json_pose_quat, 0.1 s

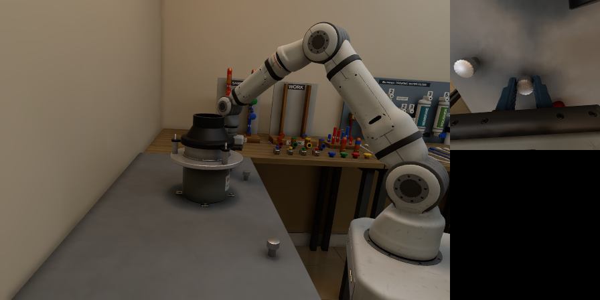R 597 -214 849, 0 0 -100, 98 22 0, 25. Camera 268 748 1175, 32 -91 -25, -94 -34 6
{"arm": {"position": [0.597, -0.214, 0.849], "rotation": [0.001, 0.624, 0.781, 0.001], "gripper": 0.025}}

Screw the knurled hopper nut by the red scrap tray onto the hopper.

{"arm": {"position": [0.597, -0.214, 0.854], "gripper": 0.000}}
